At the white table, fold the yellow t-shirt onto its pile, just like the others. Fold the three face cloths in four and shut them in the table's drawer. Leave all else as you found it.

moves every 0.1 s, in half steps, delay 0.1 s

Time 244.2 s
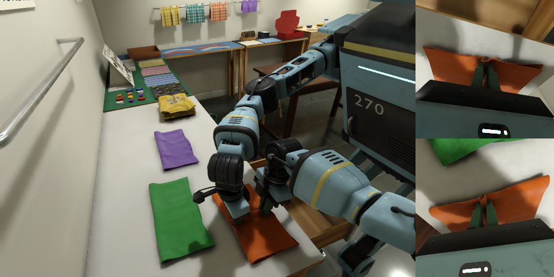C535 R515642346514599505465500594009e539572411 L534642354485599494535500406009e585580292

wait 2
R499498504500498498500 L502498500
R499488504500496498500 L502488500500498498500
R498480501 L502480500
R498474500 L502474500
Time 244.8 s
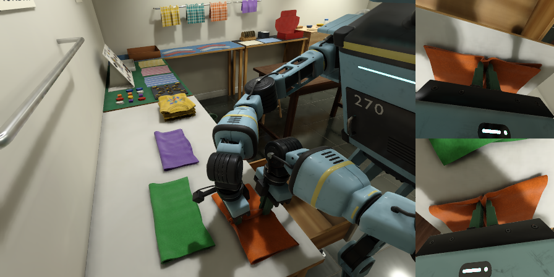C535 R515641346515599505464500593008e539571412 L535640354486599495536500407008e585580292

R500470500 L502472499
R500468500 L502470500
R500466500 L500466500
R500464500 L502462500
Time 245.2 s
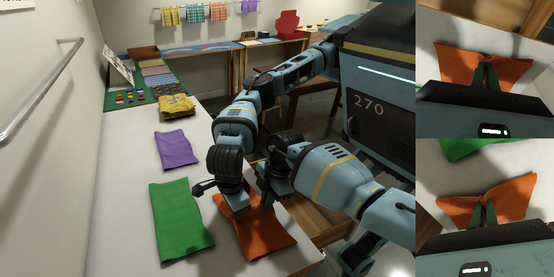C535 R514635346515599506464500593008e537569413 L535635354486599495536500407008e585578291

R502460500 L504460499
R502456500500502500500 L504456499498502500500
R504450501500506500500 L507450498500508500500e494470490
R507446504500512500500 L511446497500514500500e497466485
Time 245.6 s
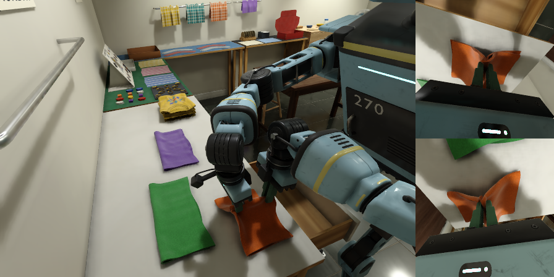C535 R515626346515599505464500593008e536565415 L535626353485599494536500407008e584574291

R510444509502518500500 L516444494500518498500
R512446511500524500500e484472523 L518446494500522498500
R514458512500524500500 L518460494500524500500
R514470512500524500500 L518470494500524500500
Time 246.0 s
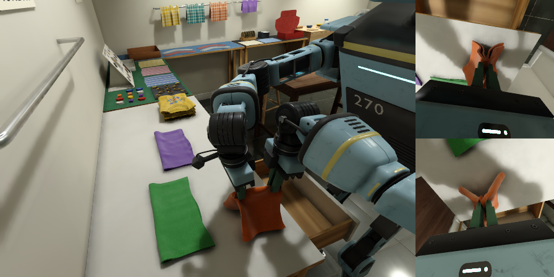C535 R517614348515599504476500597008e533560419 L538614352485599496524500403008e584567287

R514480512500524498500 L518480494500522498500
R514484512500522498500 L515484496500522498500
R514488510500520500500 L517488496498520500500
R514490512500522500500 L515490496498520500500
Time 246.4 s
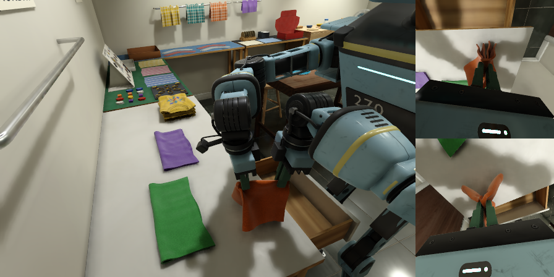C535 R520609350516599501492500600008e531558424 L542609351485599499507500400008e585565283

R514492512500520500500 L515492496500520500500
R514494512502520500500 L515492497500518500500
R514496510502518500500 L513494497500516498500
R512496509500518500500 L513496497500516498500
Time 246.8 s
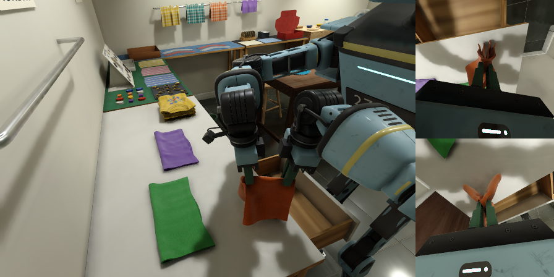C535 R524607353516599499508500600008e530558429 L545607350484599501492500400008e587563280

R510498509500516498500 L511498497500516500500
R510498509500514498500 L511498498500514500500
R510500509500514500500 L511498498500512500500
R509500506500514500500 L511498498500512500500
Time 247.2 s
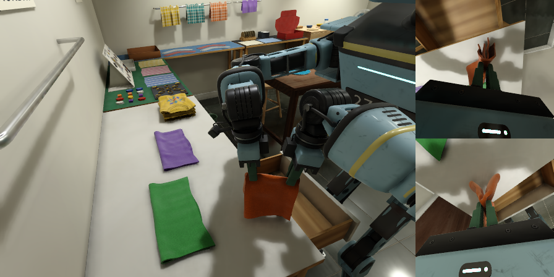C535 R526606354516599497517500599008e529559432 L547606350485599503482500402008e588563279

R509500506500512500500 L509500498500512498500
R509500506500510500500 L509500498500510498500
L506500499500506500500
hold
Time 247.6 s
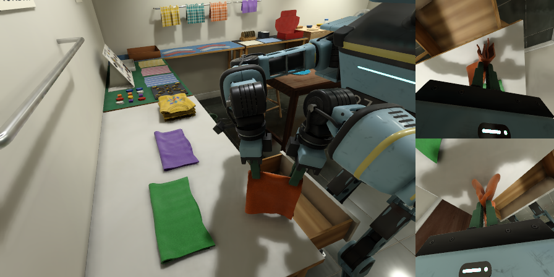C535 R528606356516599496525500597008e529559434 L549606349485599504474500403008e589563278

R498502501502502500500
hold
hold
hold
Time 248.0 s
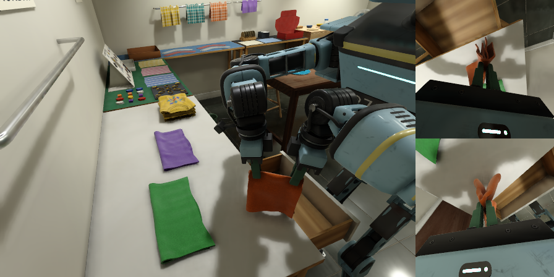C535 R528606356516599496526500596008e529559434 L549606350485599504473500404008e589563278

hold
hold
hold
hold
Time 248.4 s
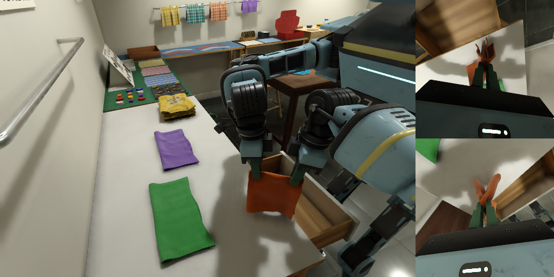C535 R528606356516599496526500596008e529559434 L549606350485599504473500404008e589563278

hold
hold
hold
hold
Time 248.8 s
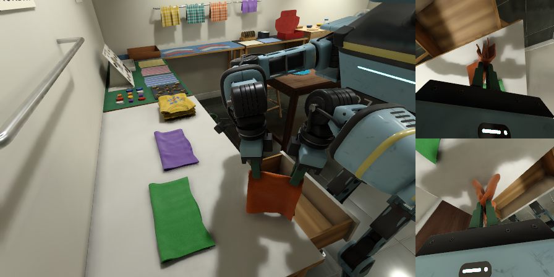C535 R528606356516599496526500596008e529559434 L549606350485599504473500404008e589563278

hold
hold
hold
hold
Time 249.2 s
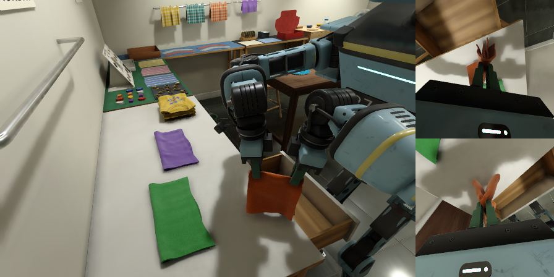C535 R528606356516599496526500596008e529559434 L549606350485599504473500404008e589563278

R503500505500508500500 L504500499500508498500
R508500508501516502500e497494512 L507498498500514498500e503490495
R510500509501518502500 L509498498498514500500
R511498507500516500500 L511498498498514500500
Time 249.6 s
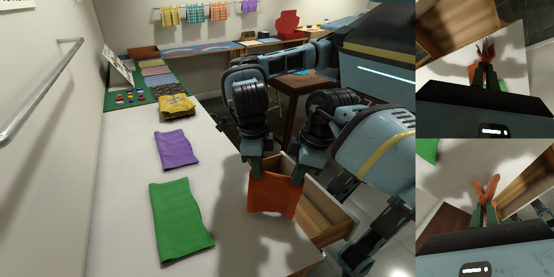C535 R529606357515599495531500595008e529559436 L550606349486599505469500405008e590563277

R513500507500514500500 L511498498500514500500
R512500509500516500500 L511498497500516500500
R514500510498518500500 L511498497498516500500
R516500510498518501500 L513498499498518500500
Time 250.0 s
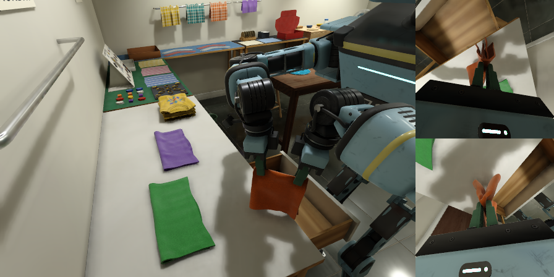C535 R532605358514599494542500591008e528559438 L552605349486599506459499409008e591562275

R518500512500518502500 L515498499498518501500
R520500513498520501500 L515500497498520501500
R521500513498522501500 L515500497496522501500
R523500514498524501500 L515500499496522501500
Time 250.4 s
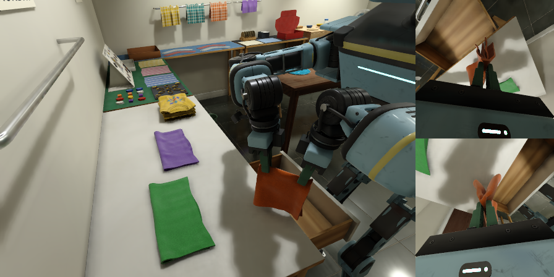C535 R536605360512599490553502585008e528560443 L555605349485599506447497415008e592562274

R525500514497524503500 L516500500496522501500
R529502517497526503500 L518500500497524503500
R531504518497528503500 L520500501497528503500
R533504518495528503500 L520502501495528503500
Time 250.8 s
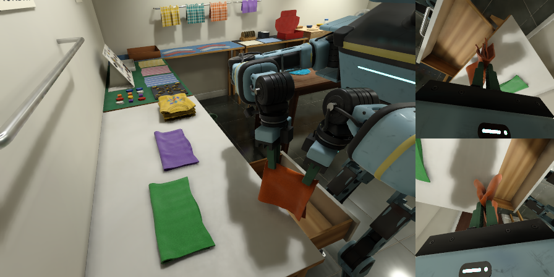C535 R542605363508599486567505574008e528561447 L558605349485599506434494425008e593561273

R538508520495530505500e501502521 L520508501493530504500
R540514520494534509500 L522514503492532508500
R540522520495534511500 L523518506493532511500
R543526519495532511500 L523524506493532511500
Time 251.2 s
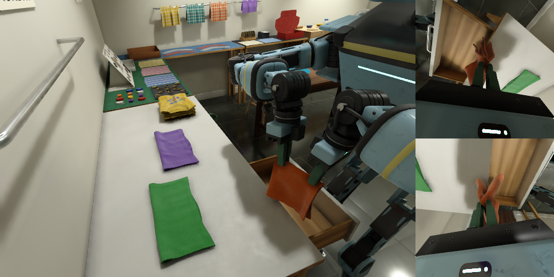C535 R550606367499598481581512557008e528562451 L563606349482598505419488442007e594561272

R537528515493528511500 L519528505493528511500
R532532514493522513500 L517530504493522513500
R524536510494516515500 L516534504492516515500
R519540507494510515500 L512540503494510515500e501518502
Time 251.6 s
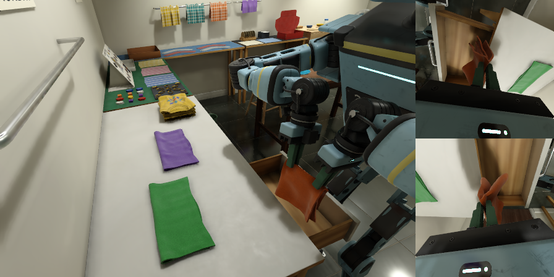C535 R559613371485596477590523538008e530568450 L568613351473596505411477462007e595565272

R513548505494508515500 L508548502494508515500
R511556505494506515500 L505554503494506517500
R509556504494504515500 L505556503494504515500
R507556504495504513500e513530497 L508554502495502513500
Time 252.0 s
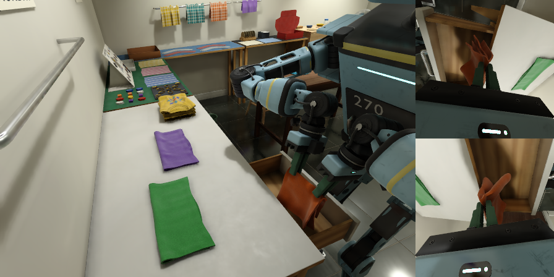C535 R561623371475593474589533532008e531574449 L569622351464593503412466467007e596570272

R505550503495502511500 L506548501495502511500
R505544503496500509500 L505544503496502509500
R505540503498500508500 L504542501498500508500
R503536503499500506500 L504536501498500508500
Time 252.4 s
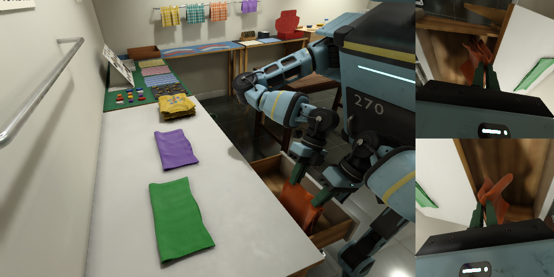C535 R563633372467590472586541530008e534581449 L571633352456590500414458470007e597577274

R504534501499500506500 L504534501499500506500
R504534501 L504532501497500503500
R502532500499500504500 L502530500497500503500
R501528502 L502528500499500504500
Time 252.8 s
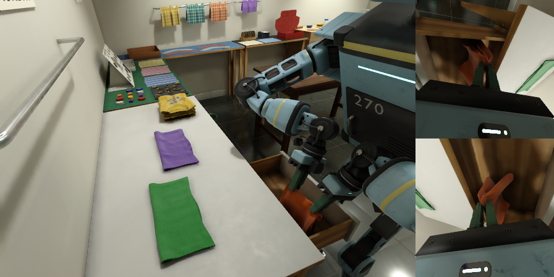C535 R564642372463588471584545529008e536586449 L571642352453588499416455471007e599583276

R501516502 L500516500
R500506500500502502500
L500500500
hold
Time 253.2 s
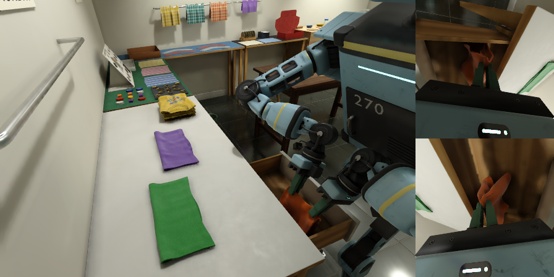C535 R564645372462588470584546529008e537588449 L572645352452588499416453471007e600585276

hold
L500500500500500502500
hold
hold
hold
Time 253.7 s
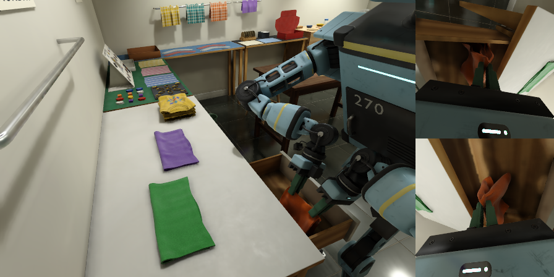C535 R564645372462588471584546529008e537588449 L572645352451587499417453471007e600585276

hold
R498494500497498505500 L498494500499500506500
R496488499496496509500 L497490497498498510500e493498504
R496486499495498513500e496494493 L497488497495498513500
R496486499495500513500 L495486497495500513500
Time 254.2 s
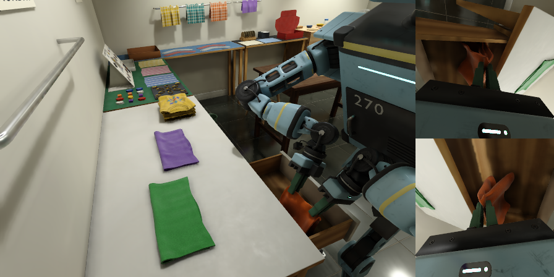C535 R564643372458585468581550529008e537588449 L571644352447585498419449471007e600585276

R493488496494502515500 L493488496494500515500
R491490496494500517500 L491490496494500517500
R490494498493500519500 L490494498493500519500
R490496498493500521500 L490496498493500521500
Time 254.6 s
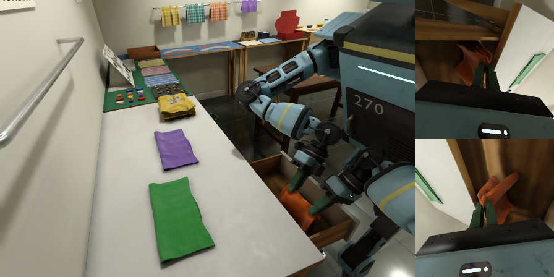C535 R562641372449578464575561526008e537588447 L569641351438578495425439473007e599585278

R489500495493500521500 L489498495491500520500
R487500495493500521500 L487500495490500522500
R485500494492500523500 L485500494492500523500
R486500497493500521500 L485500494493500521500
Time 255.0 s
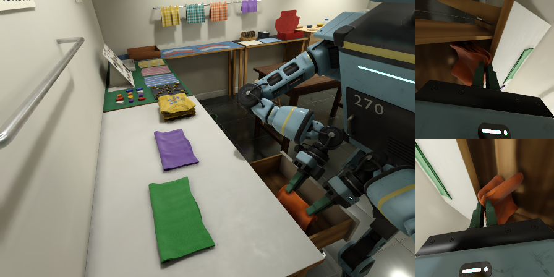C535 R559641370436566460563574523007e538590444 L566641350425566490437425478007e598588281

R486500497493500519500e501502486 L487500495493500519500
R486502497493502519500 L489502495494500517500
R487508495494502515500 L489510493494498515500
R491516496495500513500 L489516495494500515500
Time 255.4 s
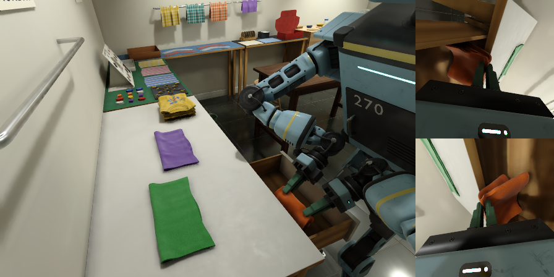C535 R557641370429556458554582519007e539591442 L564641349418557488446418481007e598590282

R490520498495500511500 L491518496495500513500e513522505
R492520498497500512500e511518507 L492518498496500509500e520524503
Re508514508 L497512497497500505500
hold
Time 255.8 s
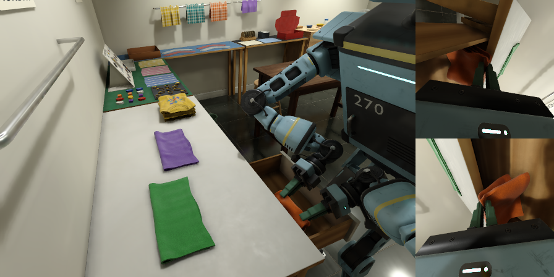C535 R555645369425549456547587517007e541594442 L562645349414550486453413483007e600594283

R498500500 L500500500
hold
hold
hold
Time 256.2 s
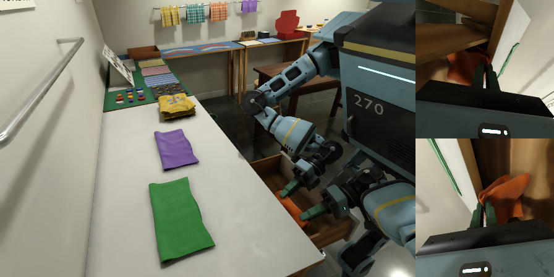C535 R555645369425549457547587517007e541594442 L562645348414549486453413484007e601595283

hold
hold
hold
hold
R505498503501500496500 L508498502503500497500e507506496
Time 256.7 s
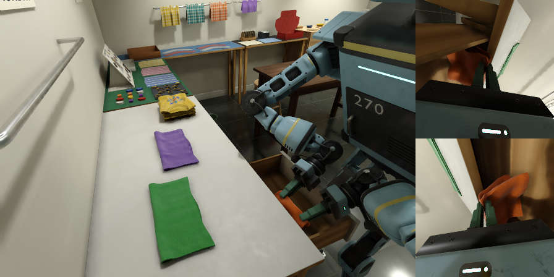C535 R555645369425549457547587517007e541594442 L562645349414549486453413484007e601595283

R513498507502500492500 L513496505504500493500e514510491
R517496508502500490500 L517494506504500491500e518512492
R521496507502500490500 L519496507502500490500e518510494
R523498508505500489500 L523498508505500489500e512506495
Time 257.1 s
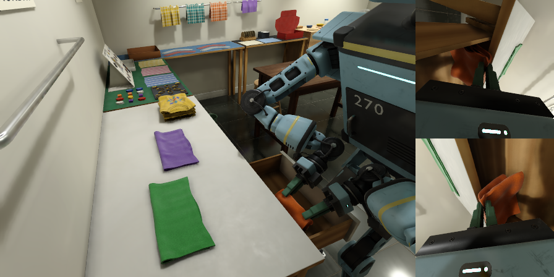C535 R558644370428555457553583518007e541594443 L566644350418555487447417481007e604597282

R525498508506500485500 L525498508505500487500
R524502510506502483500 L525500508506500483500
R524504510507502481500 L525502508507500481500
R526506510507500481500 L526506510507500479500
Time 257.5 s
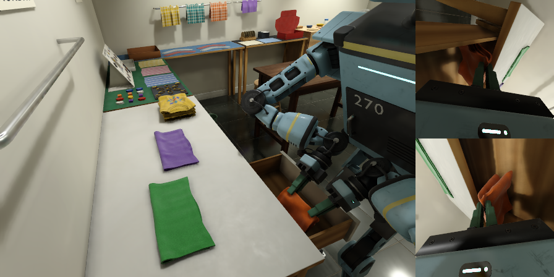C535 R563645372434564460561576521007e541595444 L570644351424564490439424478007e605597281

R526508510507500479500 L528510511507500479500
R524512510507500479500 L526512510507500479500
R525512508509500480500 L525512508507500479500
R523514508509500480500e499498504 L523512508507500479500
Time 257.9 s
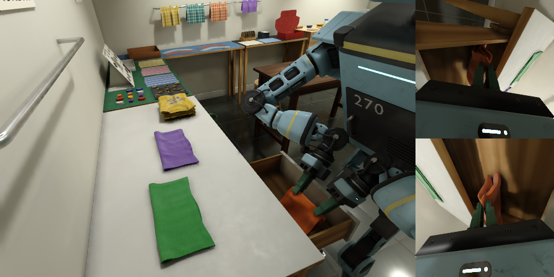C535 R568647374445575463572565525007e542596446 L576646354434575493429435475007e607598281

R521514507507500481500e497498505 L521514507507500481500
R517514506506500483500 L517516506506500483500
R515516506506500483500 L515516506506500485500e501496494
R511514505504500484500 L512514503505500487500e501494494
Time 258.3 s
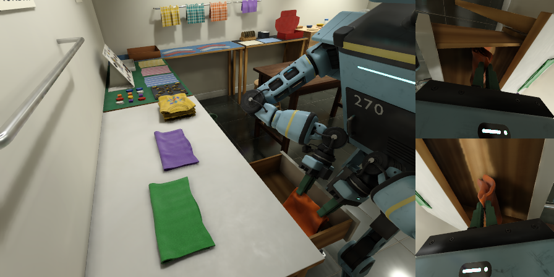C535 R573649375455583468580554528007e542596447 L580650355445583497421446472007e608599280

R509514504503500488500 L509512504505500487500e501496494
R509514504505500489500 L509512504505500487500
R509510504504500491500 L508510502504500491500
R506506501501500494500 L506508501501500494500
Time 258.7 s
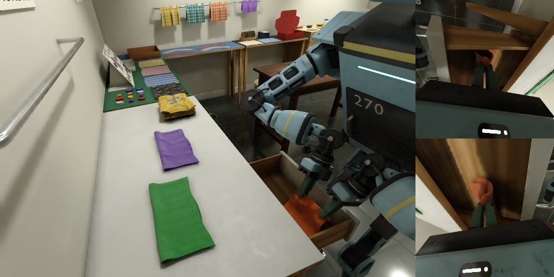C535 R575653376463588470584545529007e542597449 L582652356453588500416455470007e609598279

R502504500501500496500
hold
hold
L502500500500500498500
R504502501503498497500 L504504501503500495500
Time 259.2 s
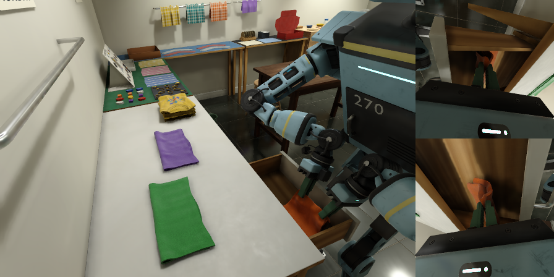C535 R575653376464589470585544529007e542597449 L583653356453588500416456470007e609598279

R508506502504498493500 L506508501504500491500
R508510502505500489500 L508510502505500489500
R507512504505500489500 L508510502505500489500
R507510504505500489500 L508510502505500489500
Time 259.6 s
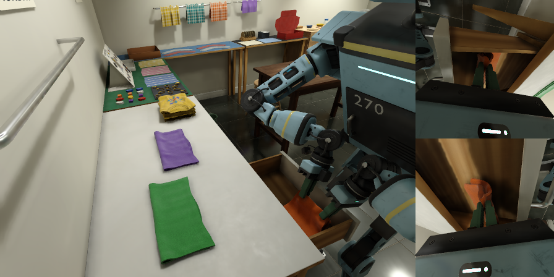C535 R576654377468591472586540531006e542597450 L584654356458591502413461469006e609598278

R509510504504500491500 L508512502502502490500
R508512502504500491500 L510512502502502490500
R508512502502500490500 L510512502504500491500
R507510504502500490500 L507510504504500491500
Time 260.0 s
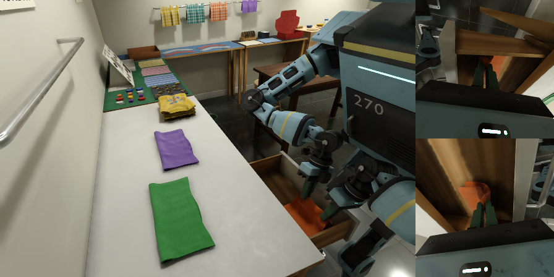C535 R578657377475593475589533532006e543597450 L585657357465594504411468469006e610598278

R507510504504500491500 L505510503502500490500
R506510501504500491500 L506510501502500490500
R506512501502500490500 L508512502504500491500
R508512502502500490500 L508512502504500491500
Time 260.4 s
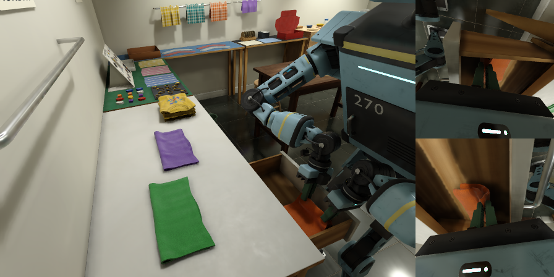C535 R580659378482596477591525533006e543597452 L587659357472596507409476468006e611598277

R507512504504500491500 L506510501502500492500
R505512503504500493500 L506510501502500492500
R506512501502500492500 L506512501504500491500
R506510501502500492500 L506512501504500491500
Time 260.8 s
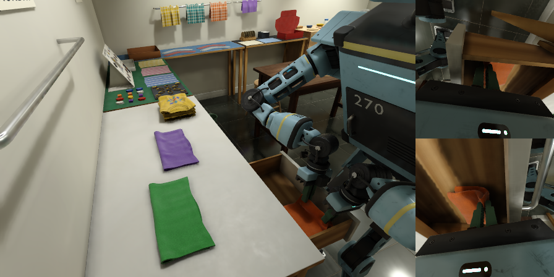C535 R581662378487597479592520533006e543598452 L588661358477597508408481467006e611598277

R505510503504500491500 L505510503502500492500
R505512503504500491500 L505510503502500492500
R504512501502500492500e498498500 L506512501504500493500e496496499
R504510501502500492500e498498500 L504512501504500493500
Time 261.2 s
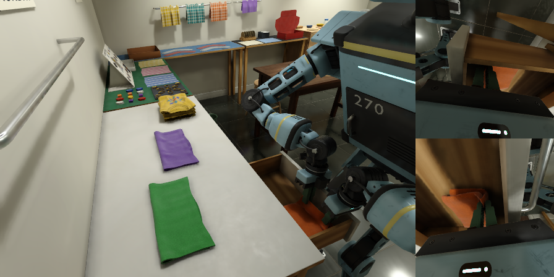C535 R582664379493598481593514533006e544598453 L589664358482598510407487467006e611599277

R504510501502500492500 L504510501502500492500
R505512503502500492500 L506510501502500492500
R505510503503500495500 L506510501501500494500
R502506500503500497500 L502506500501500496500
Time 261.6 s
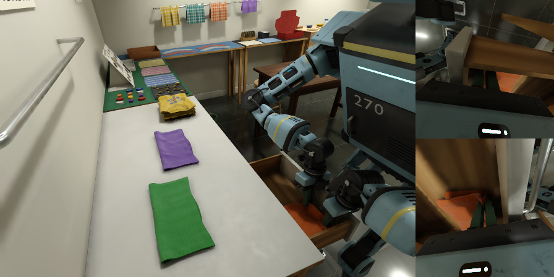C535 R583667379498598482594508534006e544599453 L591667359488598512406493467006e611598277

hold
L500500500
R500500502
R500500502500500500505 L500500500500500500503
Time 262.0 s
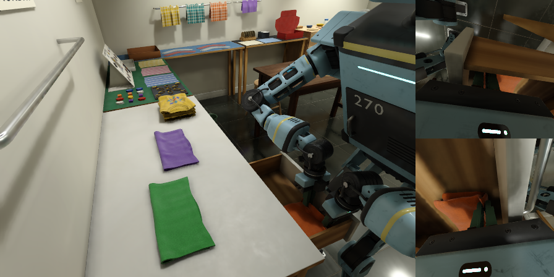C535 R583667379499599483594507534006e544599453 L591667359489599513406494467006e611598277

R498502501 L498500500
R496502501500502500504 L497502497500500500506
R494502499
R497500497500500500507 L496500499500500500507
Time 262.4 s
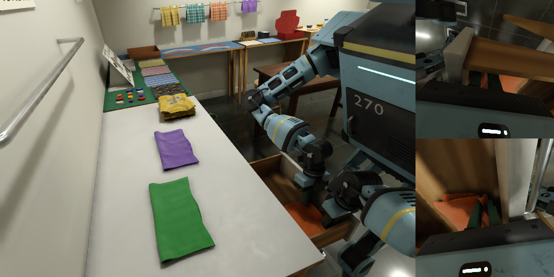C535 R583667379499599483594507533015e544599453 L590667358489599513406493467015e611598277

R497498497 L494498499
R496498499
hold
R500498500 L500498500
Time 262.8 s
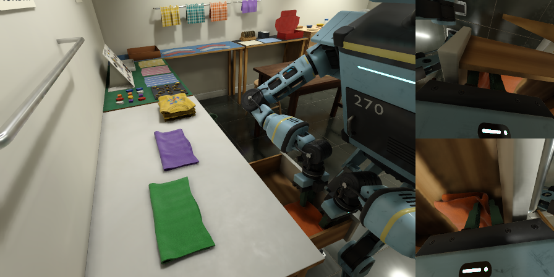C535 R582667379499599483594507533022e544598453 L589667358489599513406493467022e611598277

R500488500 L500488500
R500478500500500500505 L498480500500500500505
R500472500 L500472500
R500470500 L500468498
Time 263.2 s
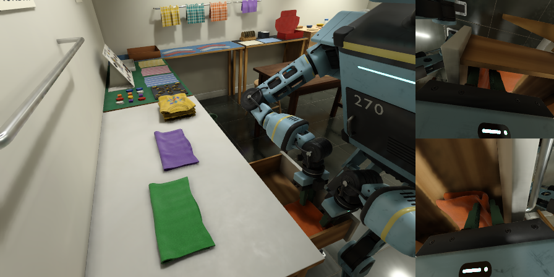C535 R582665379499599483594507533027e543597454 L589665358489599513406493467023e610597276

R500464500 L500462498
R498458500e485478494 L499460498
R496454501 L497456497
R493454502502500500503 L495454495498500500503
